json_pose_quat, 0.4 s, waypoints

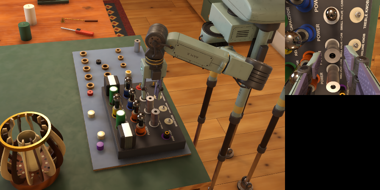R 570 218 145, 0 0 -100, -100 2 0, 40. Base. Camera 881 1125 952, -22 -73 -65, -97 24 6
{"arm": {"position": [0.570, 0.218, 0.145], "rotation": [0.001, -0.701, 0.714, -0.001], "gripper": 0.040}, "base": [0.000, 0.000, 0.000]}

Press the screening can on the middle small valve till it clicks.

{"arm": {"position": [0.570, 0.218, 0.123], "rotation": [0.000, -0.700, 0.714, -0.001]}}
